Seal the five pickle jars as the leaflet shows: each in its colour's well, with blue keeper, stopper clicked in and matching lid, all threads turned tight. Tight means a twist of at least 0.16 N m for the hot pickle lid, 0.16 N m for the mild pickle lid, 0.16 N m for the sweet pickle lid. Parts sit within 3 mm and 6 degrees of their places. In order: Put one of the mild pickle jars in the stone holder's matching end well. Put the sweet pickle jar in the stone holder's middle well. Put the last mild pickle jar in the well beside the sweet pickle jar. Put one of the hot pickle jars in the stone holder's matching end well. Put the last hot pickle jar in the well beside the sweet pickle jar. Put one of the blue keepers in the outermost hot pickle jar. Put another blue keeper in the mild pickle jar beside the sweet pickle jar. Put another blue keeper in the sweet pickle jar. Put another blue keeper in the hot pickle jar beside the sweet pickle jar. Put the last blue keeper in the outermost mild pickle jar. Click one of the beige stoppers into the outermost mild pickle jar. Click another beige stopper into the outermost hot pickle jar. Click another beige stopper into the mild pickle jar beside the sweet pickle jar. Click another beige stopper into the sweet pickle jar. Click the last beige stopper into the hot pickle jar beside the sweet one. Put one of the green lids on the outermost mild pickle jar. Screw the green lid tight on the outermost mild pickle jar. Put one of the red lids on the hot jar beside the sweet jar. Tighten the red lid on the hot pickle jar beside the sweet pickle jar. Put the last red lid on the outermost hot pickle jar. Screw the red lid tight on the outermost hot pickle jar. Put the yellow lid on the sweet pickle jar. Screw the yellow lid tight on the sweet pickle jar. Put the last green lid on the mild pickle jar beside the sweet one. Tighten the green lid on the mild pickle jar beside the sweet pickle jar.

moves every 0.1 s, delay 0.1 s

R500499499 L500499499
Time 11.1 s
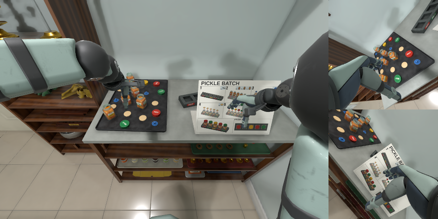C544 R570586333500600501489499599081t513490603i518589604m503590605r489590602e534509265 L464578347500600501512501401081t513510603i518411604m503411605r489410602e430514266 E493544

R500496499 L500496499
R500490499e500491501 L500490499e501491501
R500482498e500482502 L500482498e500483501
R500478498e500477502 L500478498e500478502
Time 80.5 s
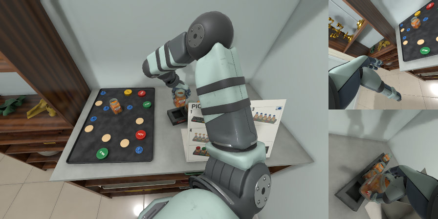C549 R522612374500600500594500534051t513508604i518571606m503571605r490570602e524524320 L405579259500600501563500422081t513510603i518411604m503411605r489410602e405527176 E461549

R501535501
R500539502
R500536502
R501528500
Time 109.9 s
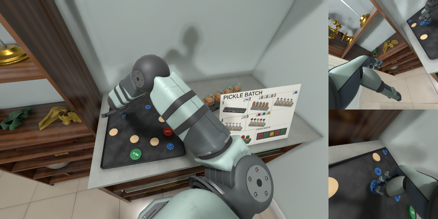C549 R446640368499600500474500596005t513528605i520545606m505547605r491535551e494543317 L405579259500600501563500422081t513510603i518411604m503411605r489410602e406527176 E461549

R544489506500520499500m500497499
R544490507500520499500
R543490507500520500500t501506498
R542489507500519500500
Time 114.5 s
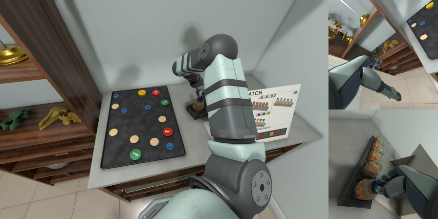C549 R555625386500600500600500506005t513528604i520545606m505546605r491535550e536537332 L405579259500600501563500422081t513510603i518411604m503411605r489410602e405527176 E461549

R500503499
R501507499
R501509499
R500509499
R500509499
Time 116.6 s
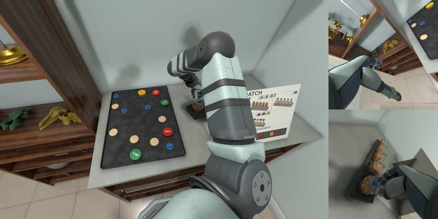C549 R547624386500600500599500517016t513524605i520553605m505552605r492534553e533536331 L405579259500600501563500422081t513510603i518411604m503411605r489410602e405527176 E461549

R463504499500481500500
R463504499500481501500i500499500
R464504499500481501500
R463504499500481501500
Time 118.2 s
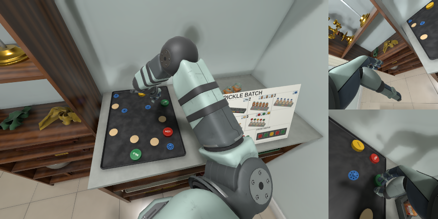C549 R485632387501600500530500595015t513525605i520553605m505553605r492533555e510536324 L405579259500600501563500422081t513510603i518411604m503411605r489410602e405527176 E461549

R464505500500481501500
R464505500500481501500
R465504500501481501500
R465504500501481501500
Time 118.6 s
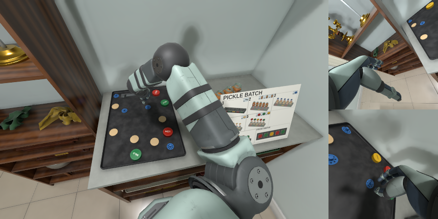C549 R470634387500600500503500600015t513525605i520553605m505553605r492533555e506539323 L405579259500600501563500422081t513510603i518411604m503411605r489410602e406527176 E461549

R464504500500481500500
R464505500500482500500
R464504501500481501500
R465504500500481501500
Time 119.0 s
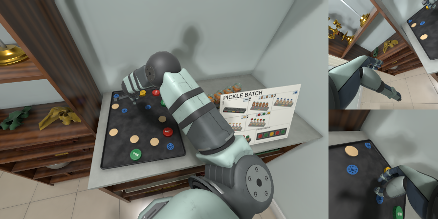C549 R454636388500600500476500597015t513525605i520553605m505553605r492533555e501544323 L405579259500600501563500422081t513510603i518411604m503411605r489410602e406527176 E461549

R465504500500481501500
R467505500500483500500
R473504501500486500500
R481502500500489501500
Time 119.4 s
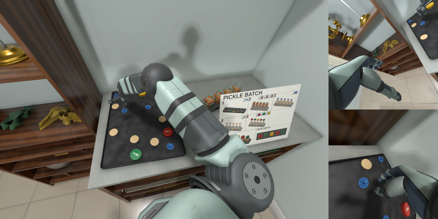C549 R440638388501600500452500588015t513525605i520553605m505553605r492533555e496552323 L405579259500600501563500422081t513510603i518411604m503411605r489410602e406527176 E461549

R491500500
R498499499
R501499499
hold
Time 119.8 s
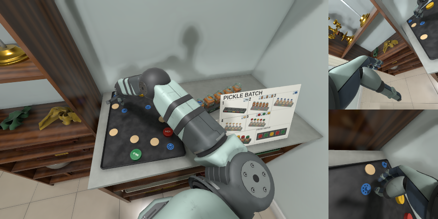C549 R436639388500600500445500584015t513525605i520553605m505553605r492533555e495556324 L405579259500600501563500422081t513510603i518411604m503411605r489410602e406527176 E461549

R502499500500500500500
hold
R501505500t500496500i500504500m500504500
R500514499t500494500i500507500m500507500
R500523498
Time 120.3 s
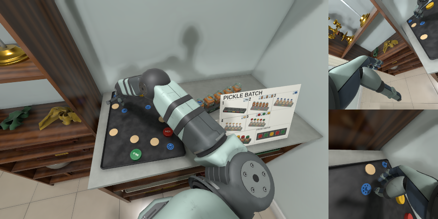C549 R436640388500600500445500584019t513524605i520555605m505555605r492533555e495556324 L405579259500600501563500422081t513510603i518411604m503411605r489410602e406527176 E461549

R501526499
R501525499
R501518499t500499500
R501511499
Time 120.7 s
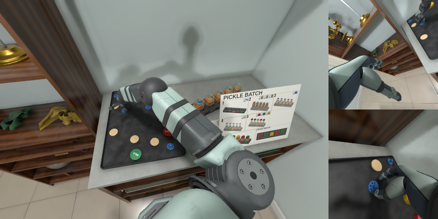C549 R435651388500600500445500584028t513520605i520560605m505560605r492533555e493564324 L405579259500600501563500422081t513510603i518411604m503411605r489410602e406527176 E461549

R501505500
hold
R502500499
hold
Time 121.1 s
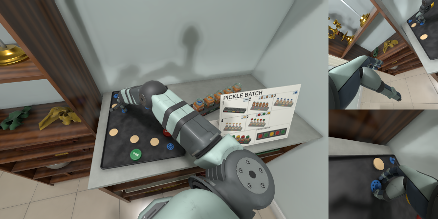C549 R435653388500600500445500584028t513519605i520560605m505560605r492533555e493567325 L405579259500600501563500422081t513510603i518411604m503411605r489410602e406527176 E461549

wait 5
R502499500
hold
hold
hold
Rt500504500i500497500m500497500
R501499499t500505500i500496500m500495500
Rt500505500i500496500
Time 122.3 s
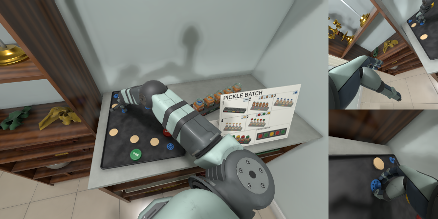C549 R436653388500600500445500584025t513521605i520558605m505559605r492533555e493567325 L405579259500600501563500422081t513510603i518411604m503411605r489410602e406527176 E461549

Rt500505500i500495500m500495500
Rt500504500i500496500m500495500
Rt500504500i500495500m500495500
Rt500504500i500495500m500495500
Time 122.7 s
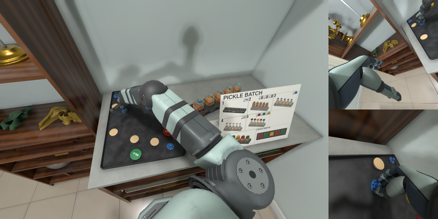C549 R436653388500600500445500584013t513526605i520553605m505552605r492533555e493567325 L405579259500600501563500422081t513510603i518411604m503411605r489410602e406527176 E461549

Rt500505500i500495500m500495500
Rt500505500i500495500m500495500
Rt499500500i500495500m500499500
Rt500504498i499499499m500499499
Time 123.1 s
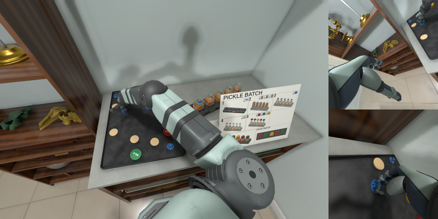C549 R436653388500600500445500584006t513529605i520548606m505548606r492533555e493567325 L405579259500600501563500422081t513510603i518411604m503411605r489410602e406527176 E461549

Rt500508497i499498498m500498498r500501498
R502496499t501507498i499500499r500500498
R502489499t501505499m500498499r500500497
R506480501500502500500t501504499i500498499r500500498
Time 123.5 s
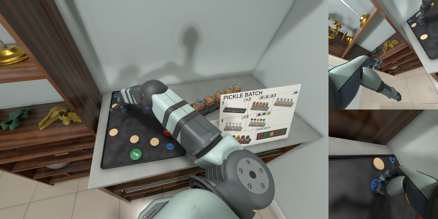C549 R436652388500600500445500584005t513530604i520549605m505548605r492534553e493566325 L405579259500600501563500422081t513510603i518411604m503411605r489410602e406527176 E461549

R514474504500505500500i500497499
R525472507500510500500t500504499r500501499
R535476510500515500500
R540479512500519500500
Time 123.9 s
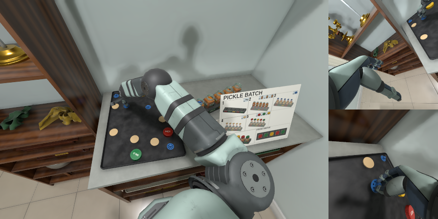C549 R443642390500600500454500589006t513530604i520548605m505548605r492534551e496557325 L405579259500600501563500422081t513510603i518411604m503411605r489410602e406527176 E461549

R543480513500520500500
R542480512500519500500
R543480512500520499500
R542480512500520499500
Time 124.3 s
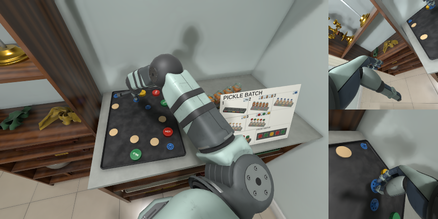C549 R459634395499600500480500598006t513530605i520548605m505548605r492535551e503547326 L405579259500600501563500422081t513510603i518411604m503411605r489410602e406527176 E461549

R542480512500520500500
R543481512500519500500
R543483511500519499500
R544483509500520499500
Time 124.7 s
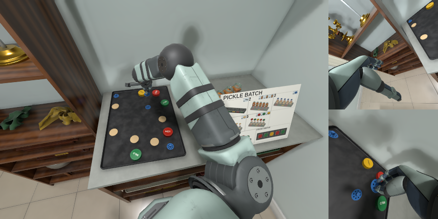C549 R477627401499600500509500600006t513530605i520548605m505548605r492535551e509541326 L405579259500600501563500422081t513510603i518411604m503411605r489410602e406527176 E461549

R544484507500520500500
R545485506500519500500
R546487505500519499500
R547488503500520499500
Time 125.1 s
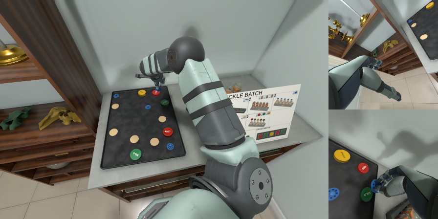C549 R495620404500600500537500593006t513530605i520548605m505548605r492535551e515537327 L405579259500600501563500422081t513510603i518411604m503411605r489410602e406527176 E461549

R546489501500520500500
R547491500500519500500
R547492498500519500500
R548493497500520499500
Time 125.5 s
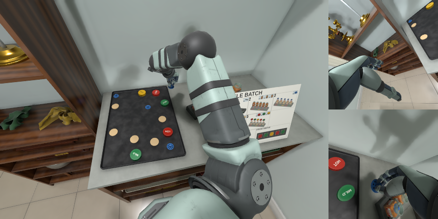C549 R515616404500600500561500579006t513530605i520548605m505548605r492535551e521535327 L405579259500600501563500422081t513510603i518411604m503411605r489410602e405527176 E461549

R547494496500519500500
R547495495500519500500
R547497493500520500500
R547497492500520499500
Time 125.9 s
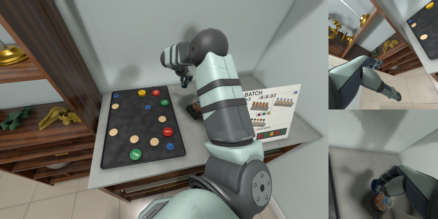C549 R534614403500600500581500559006t513530605i520548605m505548605r492535551e528534329 L405579259500600501563500422081t513510603i518411604m503411605r489410602e405527176 E461549

R547498491500519499500
R547499490500519500500
R546500490500520500500
R546499490500520500500
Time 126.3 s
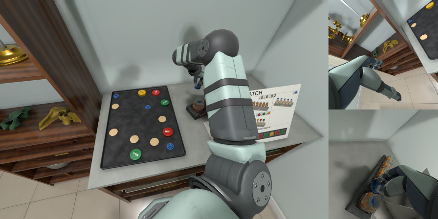C549 R553614399500600500594500534006t513530605i520548605m505548605r492535551e535534330 L405579259500600501563500422081t513510603i518411604m503411605r489410602e405527176 E461549

R544499490500518500500
R537499491500515500500
R528499493500512499500
R517499496500508499500
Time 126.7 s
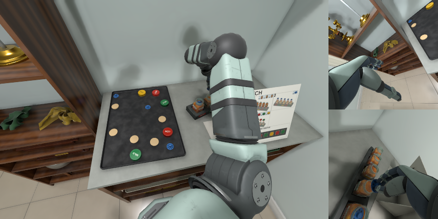C549 R570614396500600500599500510006t513530605i520548605m505548605r492535551e541537332 L405579259500600501563500422081t513510603i518411604m503411605r489410602e405527176 E461549

hold
R501499498
R500499498
hold
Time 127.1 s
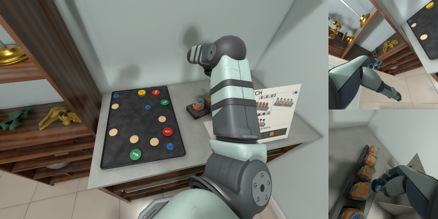C549 R573614395501600500600499505006t513530605i520548605m505548605r492535551e542538333 L405579259500600500563500422081t513510603i518411604m503411605r489410602e405527176 E461549

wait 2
R499500499
hold
R499499498
hold
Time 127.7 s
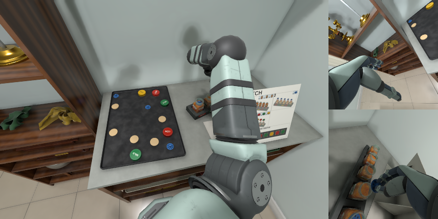C549 R573614395501600500600499505006t513530605i520548605m505548605r492535551e542539333 L405579259500600500563500422081t513510603i518411604m503411605r489410602e405527176 E461549

hold
R500510499
R500521498
R501526498
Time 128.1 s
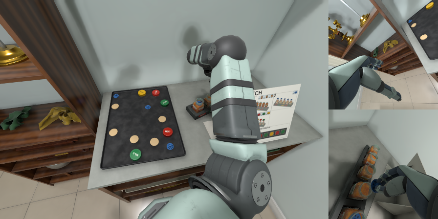C549 R573616395501600500600499506006t513530605i520548605m505548605r492535551e542539333 L405579259500600501563500422081t513510603i518411604m503411605r489410602e405527176 E461549

R501524498
R500515499500500501500
R500506499t501505498r500500499
R500500498
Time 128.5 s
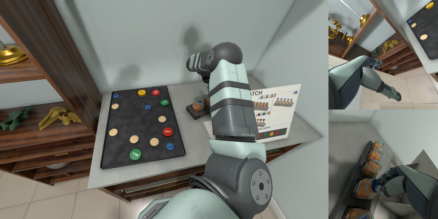C549 R573625395500600500600500505006t513530605i520548605m505548605r492535551e543544335 L405579259500600500563500422081t513510603i518411604m503411605r489410602e405527176 E461549

hold
hold
hold
R500503499
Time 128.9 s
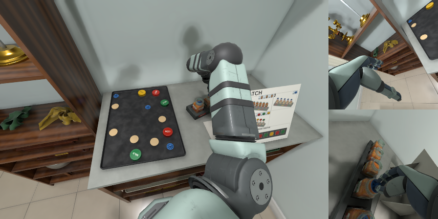C549 R573625395500600500600500505005t513530604i520548605m505548605r492535550e543544335 L405579259500600501563500422081t513510603i518411604m503411605r489410602e405527176 E461549

R501506498
R501508498
R500509499
R500509499
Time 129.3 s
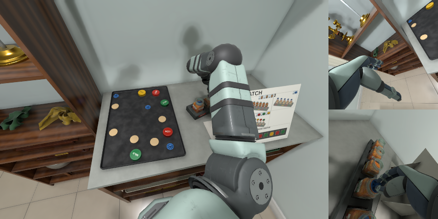C549 R573628395500600500600500505005t513530604i520548605m505548605r492535550e543545336 L405579259500600500563500422081t513510603i518411604m503411605r489410602e405527176 E461549

R500507499
R500504498
hold
hold
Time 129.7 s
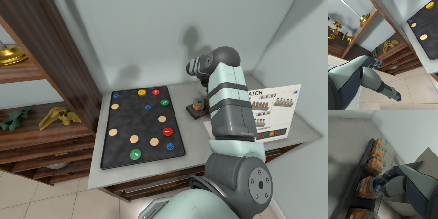C549 R573631395500600500600500505005t513530604i520548605m505548605r492535550e543547336 L405579259500600500563500422081t513510603i518411604m503411605r489410602e405527176 E461549

hold
R501499499t500503500i499498500
R501498499t500501500i500499500m500499500
Rt500500499i500501500m500501500
R500498499t500500499
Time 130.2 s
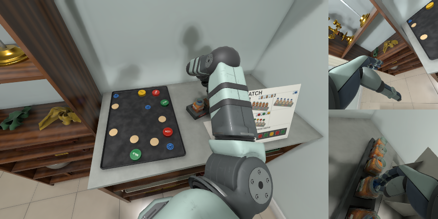C549 R573631395500600500600500505006t513530605i520548605m505548605r492535550e543547336 L405579259500600500563500422081t513510603i518411604m503411605r489410602e405527176 E461549

R500497499t500499500i500501500m500502500
R500495499t500499500i500501500
R498486498t500498500i500503500m500503500
R494477497500499500500m500502500
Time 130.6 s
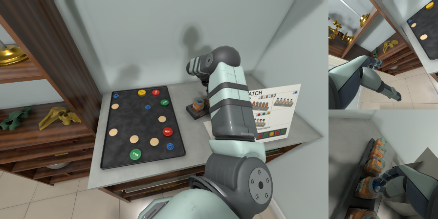C549 R573630395500600500600500505009t513528604i520550605m505550605r492535550e543546336 L405579259500600500563500422081t513510603i518411604m503411605r489410602e405527176 E461549

R480478492500493500500t500498500m500502500r500500502
R465487486500486500500r500499503e498478488
R455494483500482500500m500501500r500499504e497479488
R454497483500481500500
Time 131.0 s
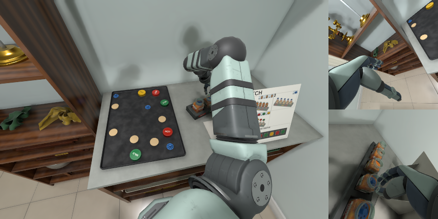C549 R565623392500600500599500515013t513527604i520552605m505552605r492534552e543538332 L405579259500600500563500422081t513510603i518411604m503411605r489410602e405527176 E461549

R454498484500480500500r500500502
R454500484500480500500
R453501487500480500500r500500501
R453503489500481500500
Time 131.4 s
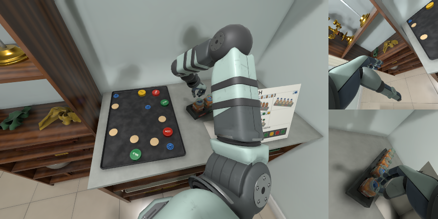C549 R546623386500600500591500542014t513526604i520552605m505553605r492534555e539531328 L405579259500600500563500422081t513510603i518411604m503411605r489410602e405527176 E461549

R452505493500481500500
R452506497500481500500
R453508500500480501500
R454509503500480501500
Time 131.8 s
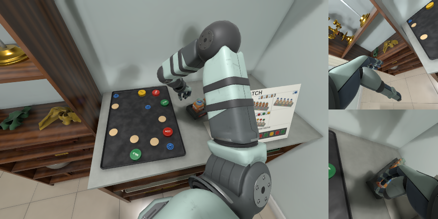C549 R526625383501600500576499565014t513526604i520552605m505553605r492534555e531529326 L405579259500600501563500422081t513510603i518411604m503411605r489410602e405527176 E461549

R454510505500480501500
R454510507500481500500
R454511509500481500500
R455513511500481501500
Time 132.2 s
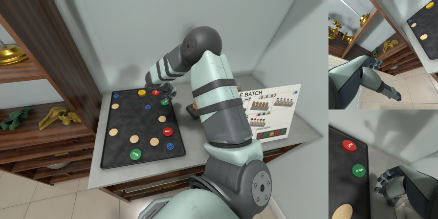C549 R506629386501600500554500584014t513526604i520552605m505553605r492534555e521533326 L405579259500600501563500422081t513510603i518411604m503411605r489410602e405527176 E461549

R456513512500480501500
R457513513500480501500
R459513513500481501500
R462512513501483501500
